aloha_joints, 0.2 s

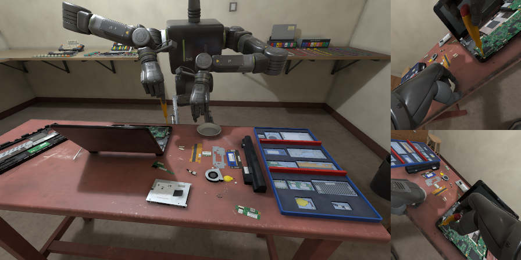R joints 138 58 -128 131 65 -55 79, 463 -193 142, 1 11 -99, 100 8 2, 8, tips 16 30 124, 16 60 126, 7 45 63, -10 43 56, -22 41 51. L joints 88 15 -91 113 42 -83 80, 449 -63 43, 0 0 -100, -94 33 0, 9, tips 15 -30 125, 15 -64 126, 6 -43 75, -10 -40 66, -21 -39 60. Torso joints 174. Base. Camera 1098 -165 399, -83 12 -54, 16 99 -2
[1.539, 0.266, -1.582, 1.967, 0.726, -1.455, 1.394, 0.10, 0.015, -0.030, 0.125, 0.015, -0.064, 0.126, 0.006, -0.043, 0.075, -0.010, -0.040, 0.066, -0.021, -0.039, 0.060, 2.405, 1.013, -2.228, 2.286, 1.128, -0.957, 1.381, 0.08, 0.016, 0.030, 0.124, 0.016, 0.060, 0.126, 0.007, 0.045, 0.063, -0.010, 0.043, 0.056, -0.022, 0.041, 0.051, 0.174, 0.000, 0.000, 0.000]

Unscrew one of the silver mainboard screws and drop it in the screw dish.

[1.536, 0.267, -1.584, 1.965, 0.724, -1.452, 1.393, 0.10, 0.015, -0.029, 0.124, 0.015, -0.064, 0.126, 0.006, -0.044, 0.074, -0.010, -0.039, 0.066, -0.021, -0.039, 0.059, 2.417, 1.066, -2.274, 2.194, 1.364, -0.736, 0.837, 0.00, 0.016, 0.039, 0.122, 0.017, 0.051, 0.123, 0.007, 0.045, 0.063, -0.010, 0.043, 0.056, -0.022, 0.041, 0.051, 0.175, 0.000, 0.000, 0.000]
